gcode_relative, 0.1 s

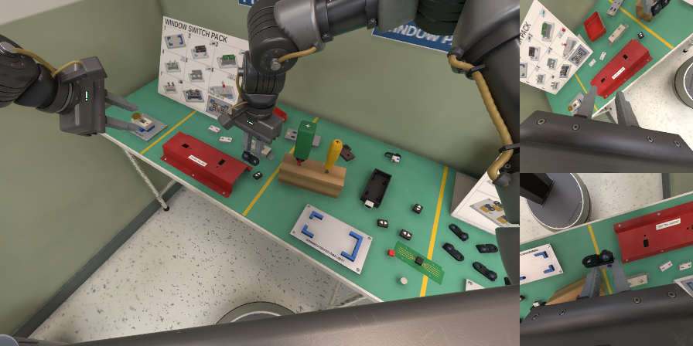R 516 -32 175, -4 13 -99, 66 75 7, 21. L 539 223 292, 48 -39 -79, -85 1 -53, 33. Base. Head -6 53. Camera 123 -8 607, 60 -7 -80, -11 -99 0

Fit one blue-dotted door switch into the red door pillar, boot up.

T1 G91 G1 X10.7 Y8.5 Z9.6 A1.1 B1.0 C-3.8 S11.8
T2 G91 G1 X2.5 Y-22.3 Z-0.7 A0.7 B-4.0 C-7.2 S33.5
